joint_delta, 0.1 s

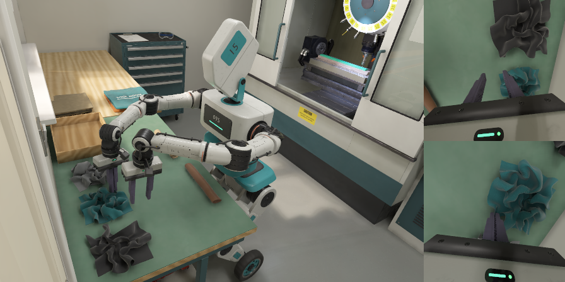R joints 94 5 -94 46 -85 86 -59, 616 -60 19, 6 4 -100, 98 17 6, 2. L joints 106 23 -100 68 107 -87 -50, 573 125 94, 5 -10 -99, 100 -6 6, 50. Torso joints 228. Base. Camera 878 895 837, -54 -67 -51, -81 58 8

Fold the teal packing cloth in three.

R505540509556508496542499 L489463492464489502519501 B500500500
